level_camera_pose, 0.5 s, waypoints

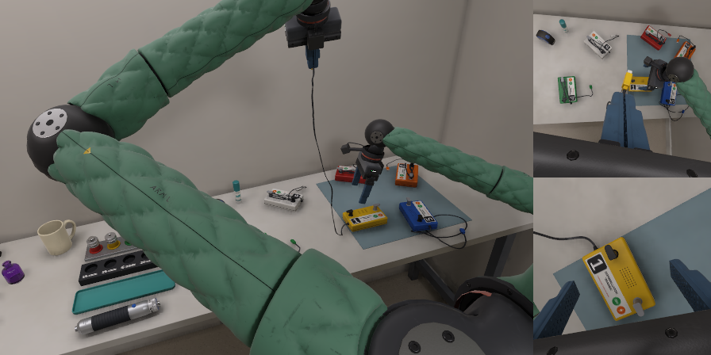R 248 727 1013, -26 96 -5, -1 5 100, 103. L 86 246 862, 4 87 49, 100 -8 5, 1. Camera 845, -4 54 84, 100 8 0
R562682503474596495499505600103 L522562466504587549600492505001

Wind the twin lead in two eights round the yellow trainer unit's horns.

R567686498471595492475500597103 L522555466504587549600492505000
